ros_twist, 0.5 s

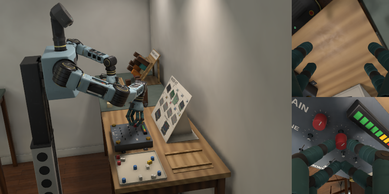R 409 -21 84, -26 -20 -94, 62 -78 -1, 12, tips 19 -13 131, 19 15 131, -19 6 128, -19 -6 128. L 329 333 156, 0 0 -100, 60 80 0, 80, tips 19 48 131, 19 -48 131, -19 -47 131, -19 47 131. Base. Camera 181 -1826 902, 16 93 -34, 98 -18 -4

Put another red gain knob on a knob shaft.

right_twist: {linear: {x: -0.001, y: 0.000, z: -0.022}, angular: {x: 0.00, y: 0.00, z: 0.00}}
right_gripper: {position: 0.000}
right_thumb: {thumb_x: 0.000, thumb_y: 0.000, thumb_z: 0.000}
right_index: {index_x: 0.000, index_y: 0.000, index_z: 0.000}
right_middle: {middle_x: 0.000, middle_y: 0.000, middle_z: 0.000}
right_ring: {ring_x: 0.000, ring_y: 0.000, ring_z: 0.000}
left_twist: {linear: {x: 0.000, y: 0.000, z: 0.000}, angular: {x: 0.00, y: 0.00, z: 0.00}}
left_gripper: {position: 0.080}
left_thumb: {thumb_x: 0.000, thumb_y: 0.000, thumb_z: 0.000}
left_index: {index_x: 0.000, index_y: 0.000, index_z: 0.000}
left_middle: {middle_x: 0.000, middle_y: 0.000, middle_z: 0.000}
left_ring: {ring_x: 0.000, ring_y: 0.000, ring_z: 0.000}
cmd_vel: {linear: {x: 0.000, y: 0.000}, angular: {z: 0.000}}
